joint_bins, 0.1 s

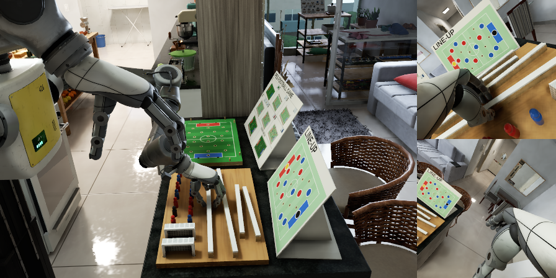R joints 10 117 16 112 106 -70 32, 519 -475 483, 0 0 -100, 100 0 0, 104, tips 9 -10 133, 25 112 135, 7 113 135, -11 113 131. L joints 77 28 -99 110 29 -81 115, 610 -36 43, 10 1 -100, -100 -3 -10, 21, tips 16 -32 134, 25 -69 136, 7 -69 135, -11 -43 72. Torso joints 919. Base. Camera 642 -943 730, -2 89 -45, 100 0 -5

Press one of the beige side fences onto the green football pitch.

128 128 128 128 128 128 128 255 128 128 128 128 128 128 128 128 128 128 128 128 128 128 128 128 128 128 128 51 128 128 128 128 128 128 128 128 128 128 128 128 128 128 128 128
